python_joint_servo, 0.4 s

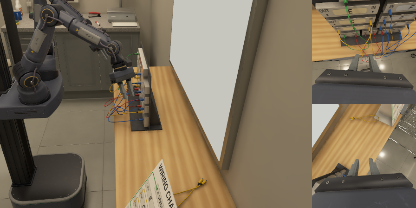R joints -28 35 -57 83 -7 47 40, 553 -409 319, 26 -36 -90, -81 -58 0, 30. L joints -68 16 -55 123 -18 23 15, 443 126 297, 50 -11 -86, -21 -98 0, 30. Torso joints 581. Base. Camera 491 -1544 950, 14 85 -51, 99 -15 4
right.servo_j([-0.497, 0.607, -0.990, 1.453, -0.123, 0.816, 0.698])
right.gripper.move(0.030)
left.servo_j([-1.192, 0.279, -0.955, 2.145, -0.315, 0.393, 0.268])
left.gripper.move(0.030)
torso.move(0.581)
base.move(0.000, 0.000, 0.000)

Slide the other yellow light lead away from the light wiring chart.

right.servo_j([-0.492, 0.609, -0.987, 1.450, -0.121, 0.816, 0.696])
left.servo_j([-1.190, 0.282, -0.952, 2.143, -0.312, 0.393, 0.267])
base.move(0.022, -0.046, 0.000)
